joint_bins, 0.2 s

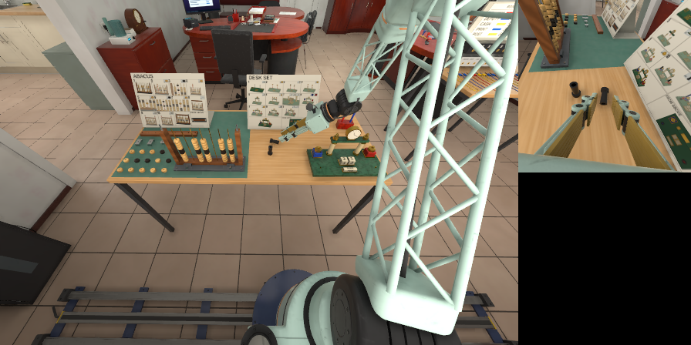R joints 12 45 112 72 48 -148, 801 78 830, 21 68 -70, 96 -29 0, 38. Torso joints 24. Base. Camera 55 211 1447, 62 1 -79, 1 -100 0

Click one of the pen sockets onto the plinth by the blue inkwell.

127 129 128 130 127 127 55 128 128 128 128
